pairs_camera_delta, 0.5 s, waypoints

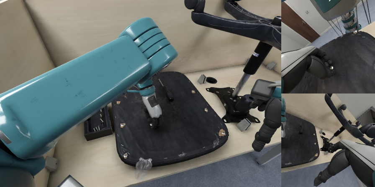R 253 63 298, 0 73 69, 51 -59 62, 96, tips 15 -12 123, 21 106 124, 4 106 125. L 47 128 607, 0 72 69, -56 -57 60, 19, tips 15 -30 124, 24 -64 126, 7 -64 126. Camera 595, 0 -73 -69

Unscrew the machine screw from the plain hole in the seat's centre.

R: position x=+0 y=+0 z=+0 | L: position x=-2 y=+8 z=-9 rotation rx=+0.0 ry=-0.1 rz=-0.1 grip=-9 thumb thumb_x=+0 thumb_y=-7 thumb_z=-2 index index_x=+0 index_y=+4 index_z=-2 middle middle_x=-1 middle_y=+5 middle_z=-2
